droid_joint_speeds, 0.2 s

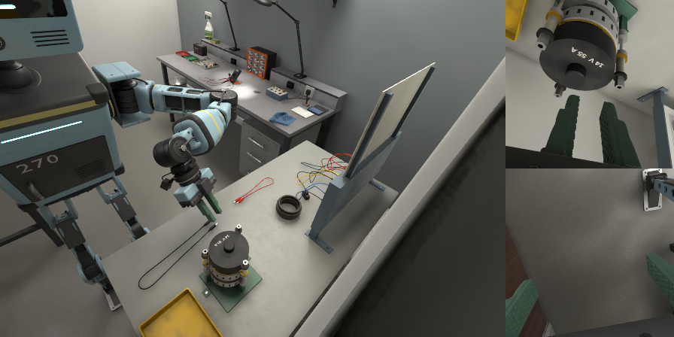R joints 85 108 -147 130 -164 32 -118, 31 -448 717, -1 2 -100, 0 100 2, 110. L joints 111 49 -88 117 56 -91 89, 545 249 1024, 54 19 -82, -36 93 -2, 22. Torso joints 448. Base. Camera 882 12 1563, -50 56 -66, 69 72 9

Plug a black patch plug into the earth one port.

[0.00, 0.00, -0.01, -0.01, -0.01, -0.01, 0.00, 0.00, -0.06, -0.03, -0.02, 0.11, -0.07, -0.27, 0.45, 0.80, 0.000, 0.000, 0.000, 0.00]
